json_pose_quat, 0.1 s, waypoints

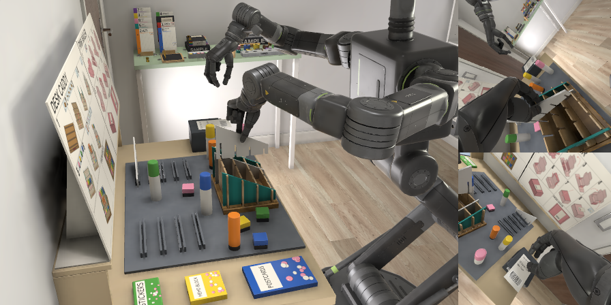R 453 -301 239, 0 0 -100, 97 26 0, 15, tips 15 32 124, 24 62 125, 6 62 125, -10 41 66, -22 39 60. L 452 18 184, 21 -8 -98, 5 100 -7, 0, tips 15 -40 125, 24 -55 125, 6 -54 126, -10 -43 55, -22 -41 50. Base. Camera 693 1106 676, -17 -88 -44, -98 19 -2
{"right": {"position": [0.453, -0.301, 0.239], "rotation": [0.002, -0.608, -0.794, -0.001], "gripper": 0.015, "thumb": [0.015, 0.032, 0.124], "index": [0.024, 0.062, 0.125], "middle": [0.006, 0.062, 0.125], "ring": [-0.010, 0.041, 0.066], "little": [-0.022, 0.039, 0.060]}, "left": {"position": [0.452, 0.018, 0.184], "rotation": [0.105, 0.022, 0.994, -0.037], "gripper": 0.000, "thumb": [0.015, -0.040, 0.125], "index": [0.024, -0.055, 0.125], "middle": [0.006, -0.054, 0.126], "ring": [-0.010, -0.043, 0.055], "little": [-0.022, -0.041, 0.050]}, "base": [0.000, 0.000, 0.000]}

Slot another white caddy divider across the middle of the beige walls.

{"right": {"position": [0.453, -0.302, 0.239], "rotation": [0.001, -0.607, -0.795, -0.003], "little": [-0.021, 0.039, 0.060]}, "left": {"position": [0.452, 0.019, 0.181], "rotation": [0.107, 0.023, 0.993, -0.037], "thumb": [0.017, -0.058, 0.118], "index": [0.022, -0.047, 0.122], "middle": [0.005, -0.044, 0.121], "ring": [-0.011, -0.042, 0.056]}}
